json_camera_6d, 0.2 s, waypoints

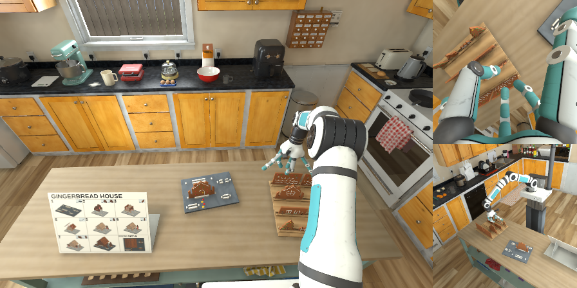R 325 115 973, -11 84 53, 4 -53 85, 37, tips 0 -27 147, 112 -36 130, 15 21 147, -15 21 147, -113 -37 129. Base. Camera 1876, 0 -73 -68
{"arm": {"position": [0.325, 0.115, 0.973], "rotation": [-0.993, -0.114, -0.030, 0.035, -0.528, 0.849], "gripper": 0.037, "thumb": [0.000, -0.027, 0.147], "index": [0.112, -0.036, 0.130], "middle": [0.015, 0.021, 0.147], "ring": [-0.015, 0.021, 0.147], "little": [-0.113, -0.037, 0.129]}, "base": [0.000, 0.000, 0.000]}

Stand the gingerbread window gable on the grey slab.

{"arm": {"position": [0.370, 0.120, 0.975], "rotation": [-0.989, -0.144, -0.033, 0.047, -0.516, 0.855], "gripper": 0.037, "thumb": [0.000, -0.026, 0.146], "index": [0.113, -0.037, 0.129], "middle": [0.015, 0.021, 0.147], "ring": [-0.015, 0.022, 0.147], "little": [-0.113, -0.037, 0.130]}, "base": [0.000, 0.000, 0.000]}
